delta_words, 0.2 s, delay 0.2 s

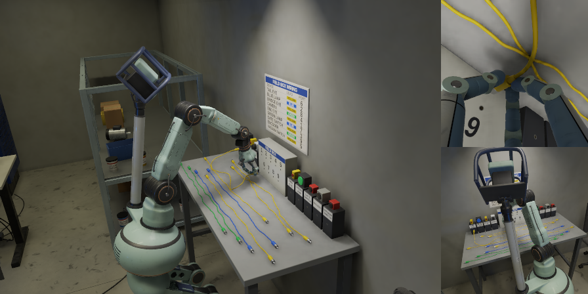R 116 885 1838, 23 97 8, -54 6 84, 6, tips 0 -22 146, 2 2 145, -8 1 147. Base. Camera 937, -3 37 93, 100 7 0

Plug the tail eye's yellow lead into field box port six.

R right 16 up 13 away 9 ccw 5 tipright 1 open 15t500521490i476484478m532485474 B500500500
